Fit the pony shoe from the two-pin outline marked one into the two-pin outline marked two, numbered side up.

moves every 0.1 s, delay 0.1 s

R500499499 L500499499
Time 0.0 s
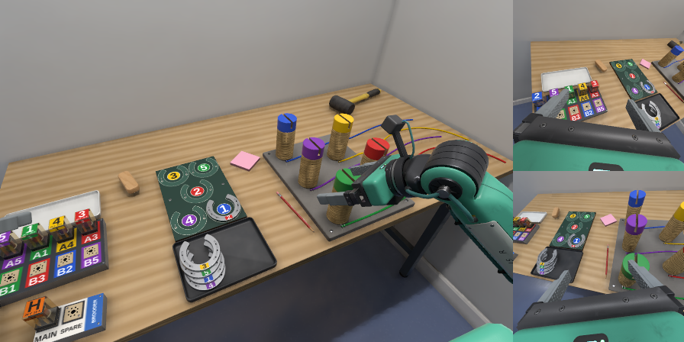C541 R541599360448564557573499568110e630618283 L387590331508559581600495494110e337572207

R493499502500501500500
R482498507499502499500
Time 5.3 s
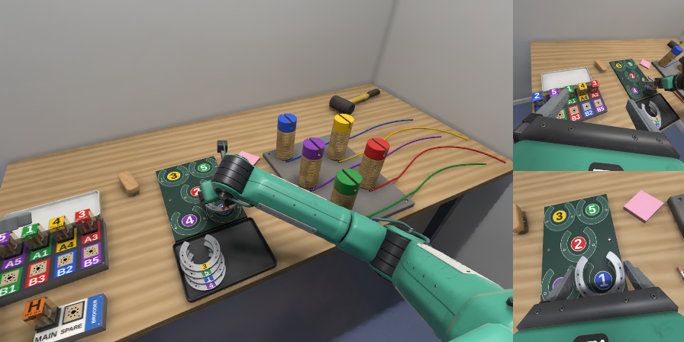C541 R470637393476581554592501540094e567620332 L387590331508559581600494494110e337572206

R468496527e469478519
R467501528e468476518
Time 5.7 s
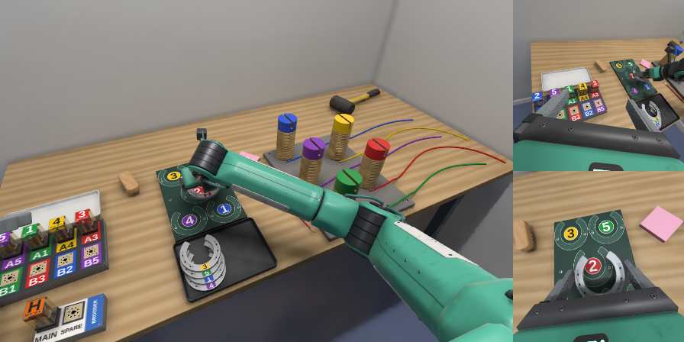C541 R455638405476581554592501540094e555611340 L387590331508559581600494494110e338572206

R490507509
R496504504
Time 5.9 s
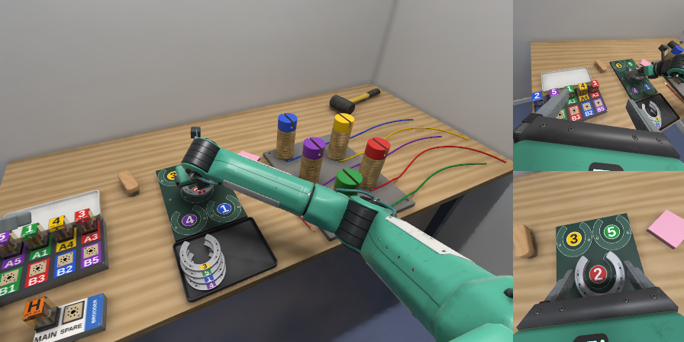C541 R454639407476581554592501540094e552610340 L387590331508559581600494494110e338572206

R500503501
R500502499
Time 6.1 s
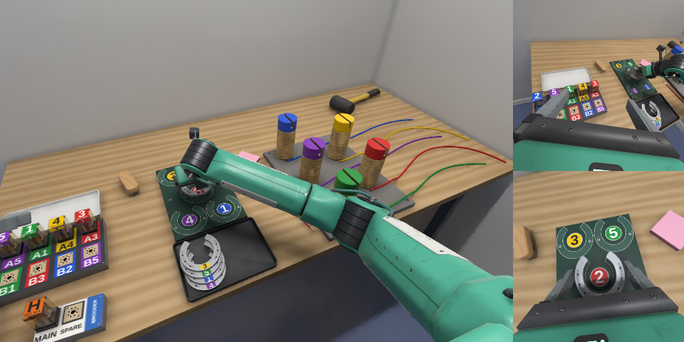C541 R453640407476581554592501540094e551611340 L387590331508559581600494494110e338572206

hold
R501499499
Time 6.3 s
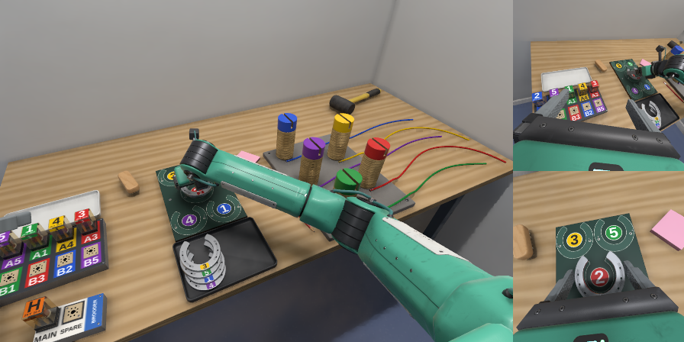C541 R453640407476581554592501540094e551611340 L387590331508559581600494494110e338572206

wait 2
R501500499
R500501498
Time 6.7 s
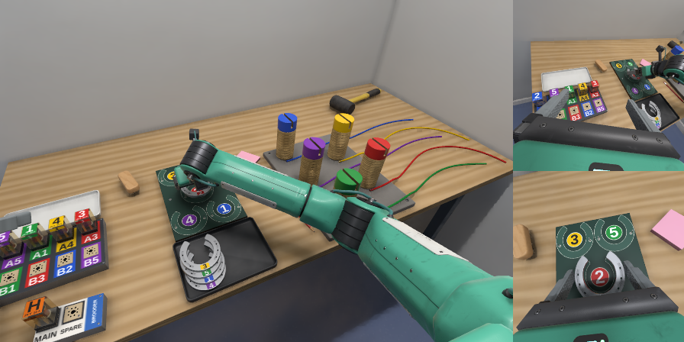C541 R453640407476581554592501540094e551611340 L387590331508559581600494494110e338572206

R500502498
R501502499
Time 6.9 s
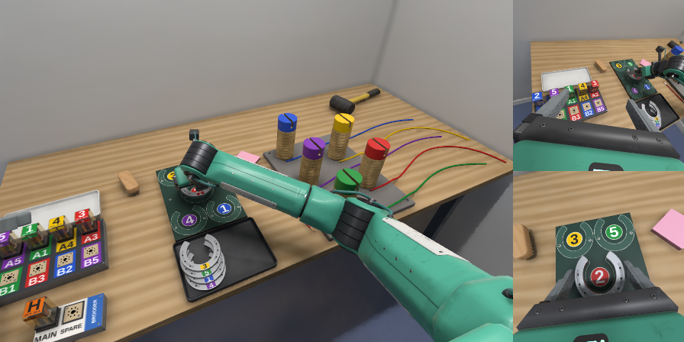C541 R453641407476581554592501540094e551611340 L387590331508559581600494494110e338572206

R501503500
R501504500
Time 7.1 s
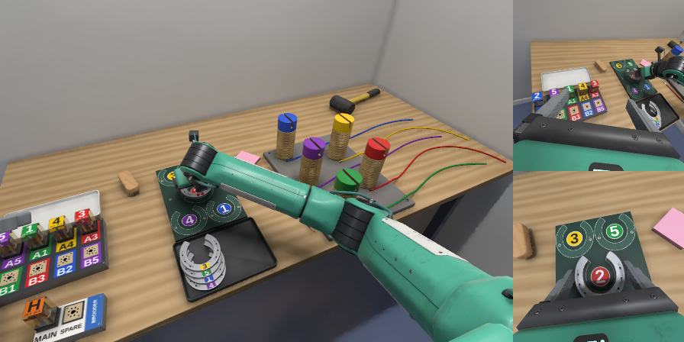C541 R453642407476581554592501540094e551611339 L387590331508559581600494494110e338572206

R501505499e499499500
R502506499e501496502
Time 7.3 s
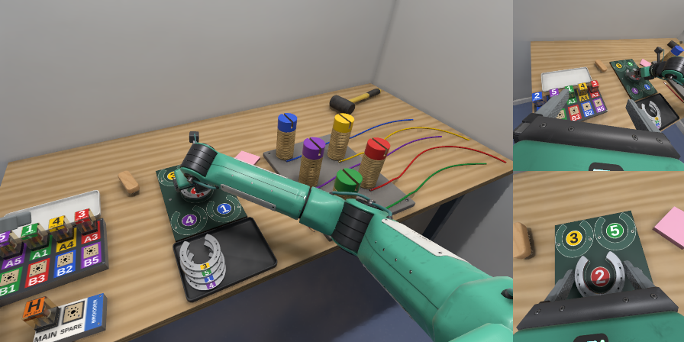C541 R453643407476581554592501540094e551611339 L387590331508559581600494494110e338572206

R502505499e502494503
R502504499e501495503
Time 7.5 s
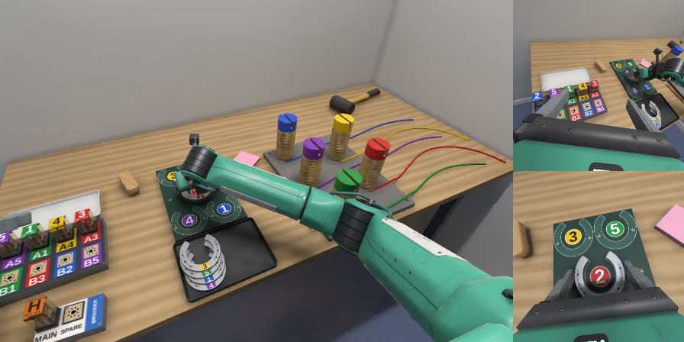C541 R453645407476581554592501540094e552611340 L387590331508559581600494494110e338572206

Re500497502
hold
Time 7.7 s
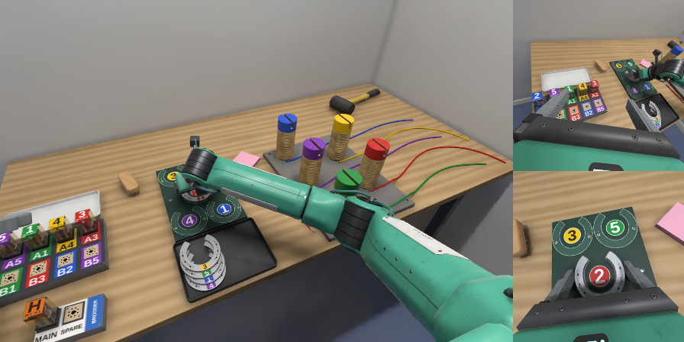C541 R453646407476580554592501540094e552610340 L387590331508559581600494494110e338572206

hold
R501500500500500500516
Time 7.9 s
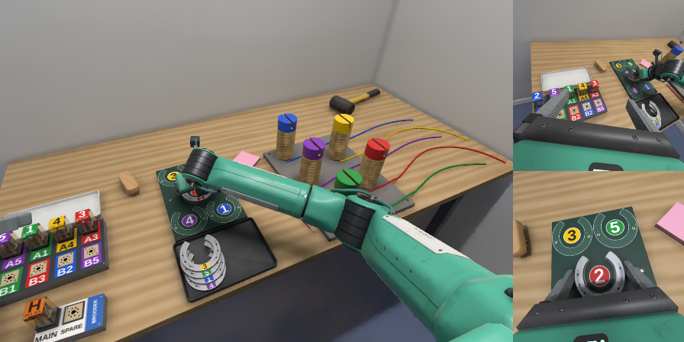C541 R453646407476580554592501540094e552610341 L387590331508559581600494494110e338572206

R501499500
hold
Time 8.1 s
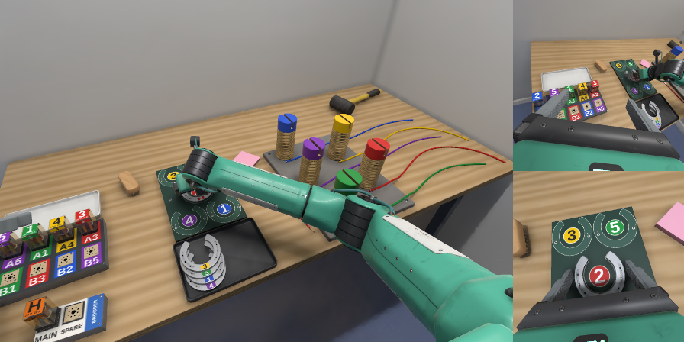C541 R453646407476580554592501540110e552610341 L387590331508559581600494494110e338572206

R501497499
R501491499
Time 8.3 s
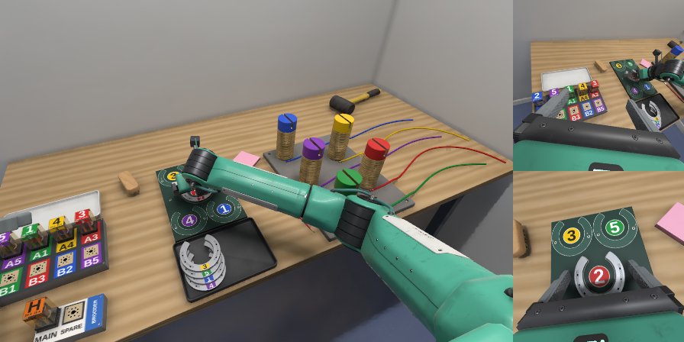C541 R453645407476580554592501540110e552610340 L387590331508559581600494494110e338572206

R501484499
R502474497
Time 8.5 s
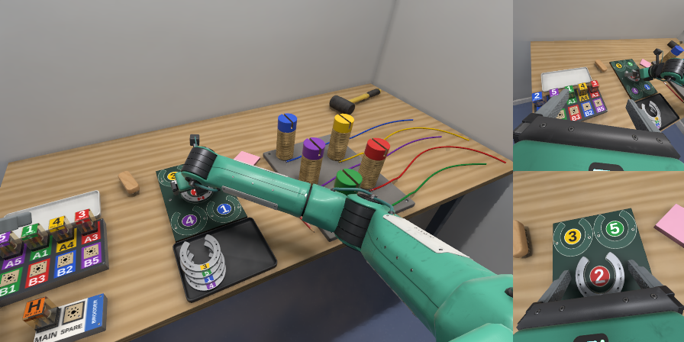C541 R453642407476580554592501540110e552609341 L387590331508559581600494494110e338572206

R504466493
R507459486
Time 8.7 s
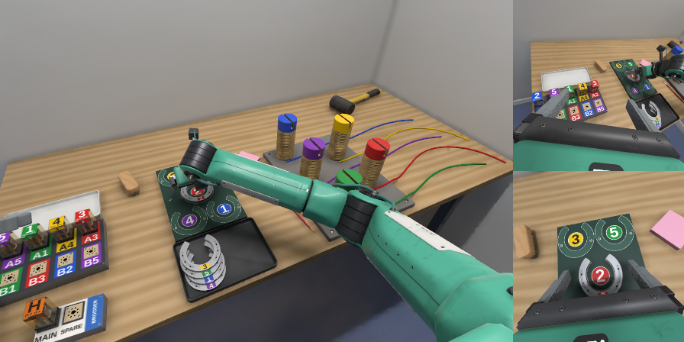C541 R453635406476580554592501540110e553606342 L387590331508559581600494494110e338572206

R510458479
R510464479
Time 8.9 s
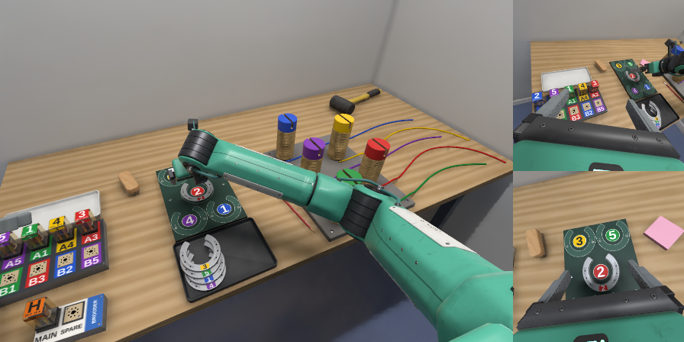C541 R455626401475580554592501540110e556604344 L387590331508559581600494494110e338572206

R509474483
R505486490
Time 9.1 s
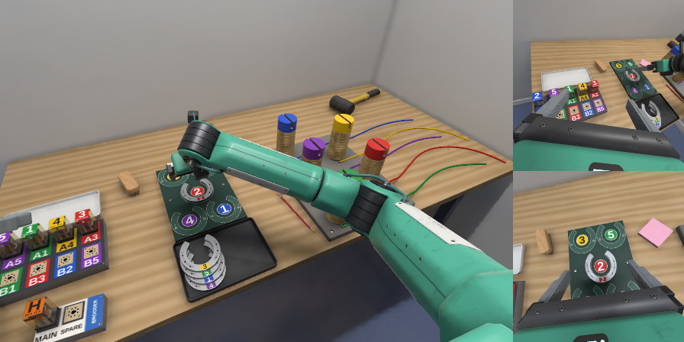C541 R457621397475580555592501540110e557603345 L387590331508559581600494494110e337572206

hold
R501499499
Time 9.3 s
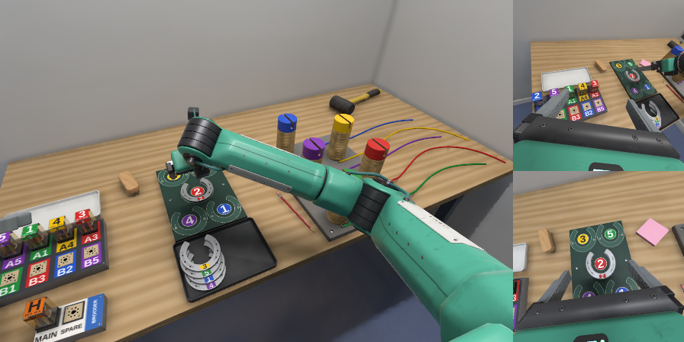C541 R457619397476580554592501540110e557602345 L387590331508559581600494494110e338572206

hold
hold
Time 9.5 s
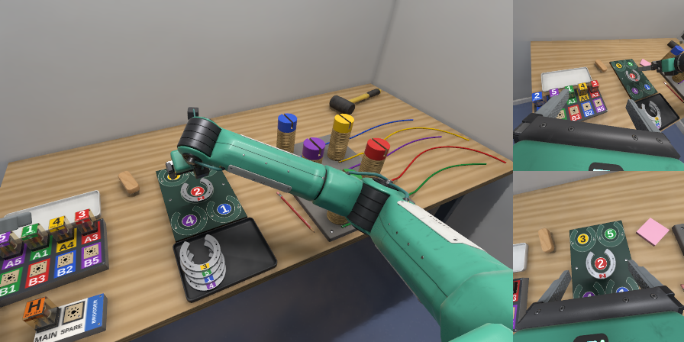C541 R457620396476580554592501540110e558602345 L387590331508559581600494494110e338572206

hold
hold
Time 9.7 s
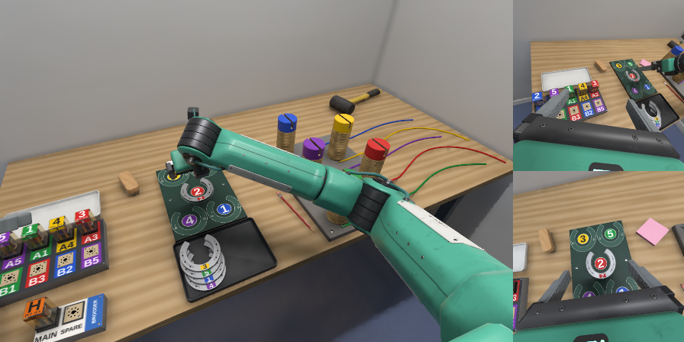C541 R457619397476580554592501540110e557602345 L387590331508559581600494494110e338572206

R501499500
hold
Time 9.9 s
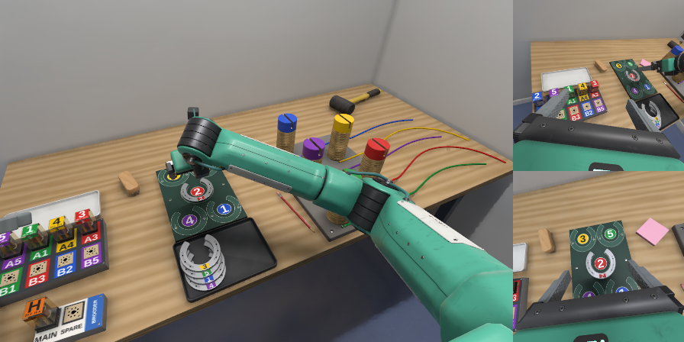C541 R457619397476580554592501540110e557602345 L387590331508559581600494494110e338572206

hold
hold
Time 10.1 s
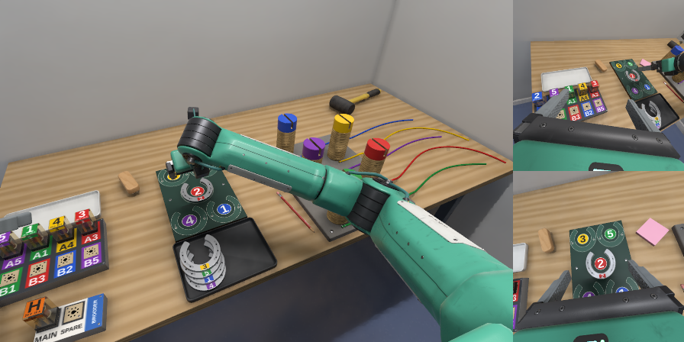C541 R457619397476580554592501540110e557602345 L387590331508559581600494494110e338572206

done
